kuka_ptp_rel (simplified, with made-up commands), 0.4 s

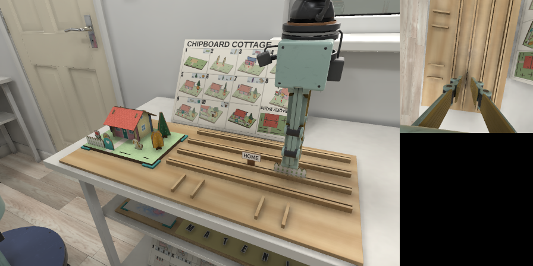R joints 69 57 67 0 56 -159, 389 -918 78, 0 0 -100, 100 0 0, 28. Torso joints 18. Base. Camera -94 -961 382, 77 43 -47, 46 -89 -6

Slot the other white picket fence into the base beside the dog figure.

PTP_REL {A1 0.01, A2 0.99, A3 0.33, A4 0.00, A5 -1.33, A6 -0.02}
